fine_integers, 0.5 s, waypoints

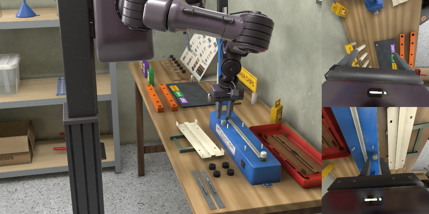R 398 -17 103, 0 21 -98, -100 1 0, 28. L 412 303 281, 19 -11 -98, -94 27 -22, 110. Base. Camera -105 -1372 726, 18 91 -38, 98 -20 -1
39837,-1659,10275,-21031,21145,2216,2802,41151,30343,28077,-18243,24270,-3121,11000,0,0,0

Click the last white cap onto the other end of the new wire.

39965,-1789,8075,-21051,21165,2223,2802,41160,30411,28043,-18253,24268,-3119,11000,-15,1,2
